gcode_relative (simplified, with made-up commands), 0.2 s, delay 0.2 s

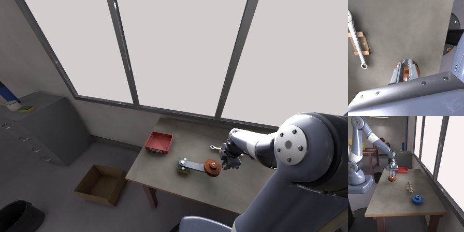R 404 1 113, -1 0 -100, -97 -24 0, 16. Base. Camera 23 177 706, 75 21 -62, 27 -96 0

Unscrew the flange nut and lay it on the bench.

G91 G1 X-0.3 Y-26.9 Z-30.6 A0.0 B0.0 C0.0 S0.0
